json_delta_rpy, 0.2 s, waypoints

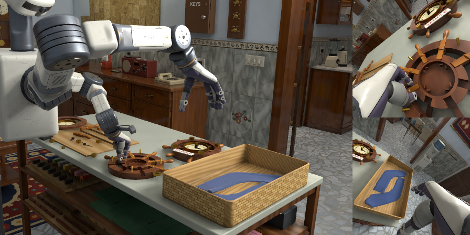R 435 -449 353, 0 0 -100, 100 0 0, 96, tips 15 -12 123, 21 106 124, 4 106 125, -13 107 122, -28 104 102. L 426 44 24, -3 4 -100, -83 -56 1, 4, tips 16 -32 124, 16 -57 126, 7 -45 63, -10 -43 56, -22 -42 51. Base. Camera -231 -1323 599, 54 80 -25, 83 -55 3

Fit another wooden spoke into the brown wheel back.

{"right": {"position": {"x": 0.1, "y": 0.1, "z": 0.1}}, "left": {"position": {"x": 0.1, "y": 0.1, "z": -0.5}, "grip": 0.07, "thumb": {"thumb_x": 0.0, "thumb_y": 3.1, "thumb_z": 0.0}, "index": {"index_x": -0.5, "index_y": -3.0, "index_z": 0.0}, "middle": {"middle_x": 0.0, "middle_y": 0.0, "middle_z": -0.1}, "ring": {"ring_x": -0.2, "ring_y": -0.3, "ring_z": -0.2}, "little": {"little_x": 0.4, "little_y": 0.1, "little_z": 0.0}}, "base": {"forward": 0.0, "left": -0.1, "turn_left": 0.0}}
